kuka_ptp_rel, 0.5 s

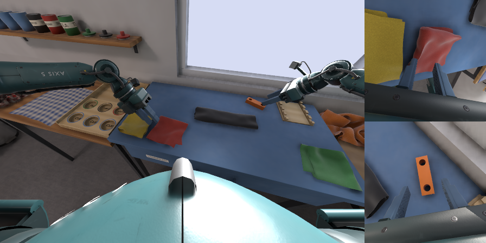R joints 92 70 -99 81 -64 55 -46, 554 -396 858, 41 42 -81, 72 -69 1, 60. L joints 103 49 -112 105 -55 59 28, 421 116 862, -15 -51 -84, -21 -82 53, 31. Torso joints 287. Base. Head 0 49. Camera 108 0 1212, 66 0 -75, 0 -100 0

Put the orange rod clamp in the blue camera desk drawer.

R: PTP_REL {A1 -3.14, A2 -3.28, A3 -0.24, A4 -2.42, A5 0.40, A6 -3.31, A7 -0.65}
L: PTP_REL {A1 9.69, A2 -5.38, A3 -2.26, A4 3.78, A5 -6.88, A6 7.06, A7 12.73}
L: GRIP(39.7)
